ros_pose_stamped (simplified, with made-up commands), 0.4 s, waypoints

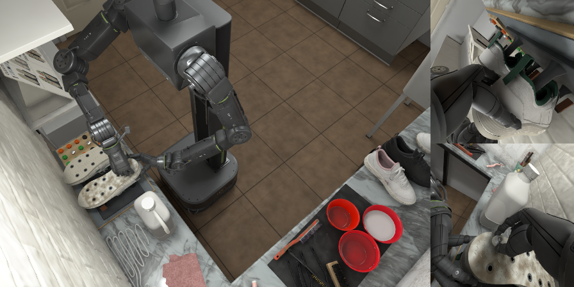R 397 123 187, -7 -1 -100, 26 97 -3, 4, tips 7 28 105, 20 50 106, 6 38 58, -9 35 52, -18 34 47. L 390 94 124, 100 0 7, 0 100 0, 66, tips 12 7 104, 17 -70 106, 3 -74 105, -10 -75 102, -23 -72 92. Base. Camera 463 710 1271, -32 -37 -87, -76 65 0
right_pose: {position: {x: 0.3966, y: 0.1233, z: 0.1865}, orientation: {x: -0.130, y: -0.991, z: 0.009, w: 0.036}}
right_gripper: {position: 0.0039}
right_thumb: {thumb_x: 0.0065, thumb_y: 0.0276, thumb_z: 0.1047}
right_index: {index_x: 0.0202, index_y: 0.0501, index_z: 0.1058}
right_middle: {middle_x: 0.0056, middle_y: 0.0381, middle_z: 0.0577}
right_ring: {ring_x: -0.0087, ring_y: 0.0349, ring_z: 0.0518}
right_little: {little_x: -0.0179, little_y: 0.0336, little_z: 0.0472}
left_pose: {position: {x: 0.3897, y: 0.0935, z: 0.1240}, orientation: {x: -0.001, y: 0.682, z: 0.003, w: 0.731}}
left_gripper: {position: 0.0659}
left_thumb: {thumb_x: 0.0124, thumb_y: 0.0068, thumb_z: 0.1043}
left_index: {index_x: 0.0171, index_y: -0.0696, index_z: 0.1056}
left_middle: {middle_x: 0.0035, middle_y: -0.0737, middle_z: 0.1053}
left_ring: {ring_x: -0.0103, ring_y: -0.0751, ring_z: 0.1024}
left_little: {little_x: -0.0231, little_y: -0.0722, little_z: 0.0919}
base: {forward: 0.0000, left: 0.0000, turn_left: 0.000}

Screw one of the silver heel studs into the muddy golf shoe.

right_pose: {position: {x: 0.3967, y: 0.1232, z: 0.1865}, orientation: {x: -0.130, y: -0.991, z: 0.009, w: 0.036}}
right_gripper: {position: 0.0000}
right_thumb: {thumb_x: 0.0172, thumb_y: 0.0399, thumb_z: 0.0996}
right_index: {index_x: 0.0152, index_y: 0.0381, index_z: 0.1008}
right_ring: {ring_x: -0.0087, ring_y: 0.0349, ring_z: 0.0517}
right_little: {little_x: -0.0175, little_y: 0.0336, little_z: 0.0473}
left_pose: {position: {x: 0.3901, y: 0.0936, z: 0.1240}, orientation: {x: 0.000, y: 0.682, z: 0.002, w: 0.731}}
left_gripper: {position: 0.0509}
left_thumb: {thumb_x: 0.0113, thumb_y: -0.0261, thumb_z: 0.1062}
left_index: {index_x: 0.0173, index_y: -0.0529, index_z: 0.1027}
left_middle: {middle_x: 0.0045, middle_y: -0.0581, middle_z: 0.1026}
left_ring: {ring_x: -0.0105, ring_y: -0.0700, ring_z: 0.1022}
left_little: {little_x: -0.0231, little_y: -0.0696, little_z: 0.0929}
base: {forward: 0.0000, left: -0.0001, turn_left: 0.000}
